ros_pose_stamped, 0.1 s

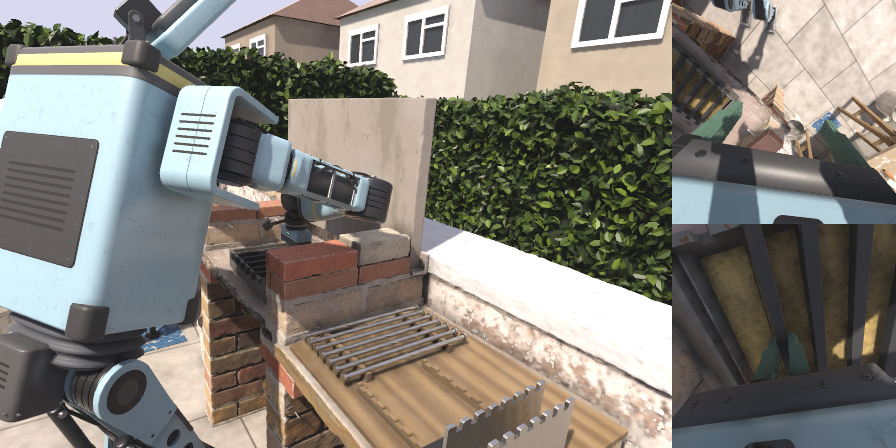R 461 -145 60, 0 0 -100, 57 82 0, 14. L 342 308 400, 0 0 -100, 0 100 0, 110. Base. Camera -538 -707 506, 89 39 -26, 41 -91 5
right_pose: {position: {x: 0.4610, y: -0.1448, z: 0.0601}, orientation: {x: -0.297, y: -0.955, z: -0.001, w: 0.001}}
right_gripper: {position: 0.0135}
left_pose: {position: {x: 0.3420, y: 0.3080, z: 0.4001}, orientation: {x: 0.001, y: -1.000, z: 0.000, w: 0.001}}
left_gripper: {position: 0.1100}
base: {forward: 0.0000, left: 0.0000, turn_left: 0.000}

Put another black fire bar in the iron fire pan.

right_pose: {position: {x: 0.4603, y: -0.1443, z: 0.0581}, orientation: {x: -0.297, y: -0.955, z: -0.002, w: 0.001}}
right_gripper: {position: 0.0000}
left_pose: {position: {x: 0.3418, y: 0.3081, z: 0.4001}, orientation: {x: 0.001, y: -1.000, z: 0.000, w: 0.001}}
